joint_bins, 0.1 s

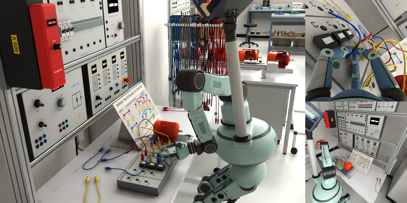R joints -68 58 139 49 -96 87, 264 332 76, 91 32 -26, 37 -90 21, 4, tips 0 -20 145, 4 -1 145, -5 2 146. Torso joints 219. Base. Camera -184 1589 881, 33 -87 -36, -94 -34 -3

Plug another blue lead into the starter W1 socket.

128 128 128 128 128 128 64 128 128 128 128 128 128 128 128 128 128 128 128 128
